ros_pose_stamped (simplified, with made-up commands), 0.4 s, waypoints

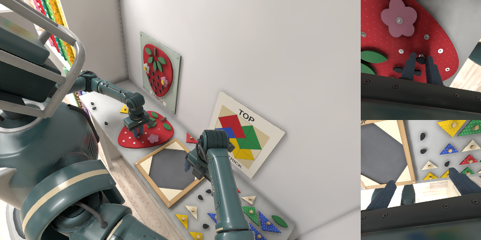R 369 -288 169, 1 0 -100, 8 -100 0, 110. L 369 114 33, 0 1 -100, -100 -1 0, 21. Base. Camera 79 -434 742, 52 49 -70, 75 -66 9
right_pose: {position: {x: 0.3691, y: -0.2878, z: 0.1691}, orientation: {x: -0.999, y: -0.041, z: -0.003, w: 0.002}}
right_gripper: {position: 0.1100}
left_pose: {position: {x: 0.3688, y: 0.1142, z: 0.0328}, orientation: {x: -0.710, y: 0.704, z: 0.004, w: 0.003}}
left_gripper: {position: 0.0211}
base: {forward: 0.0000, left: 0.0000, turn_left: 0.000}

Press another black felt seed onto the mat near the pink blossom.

right_pose: {position: {x: 0.3690, y: -0.2880, z: 0.1688}, orientation: {x: -0.999, y: -0.041, z: -0.003, w: 0.002}}
left_pose: {position: {x: 0.3687, y: 0.1137, z: 0.0141}, orientation: {x: -0.710, y: 0.704, z: 0.004, w: 0.003}}
left_gripper: {position: 0.0125}
base: {forward: -0.0001, left: 0.0000, turn_left: 0.000}
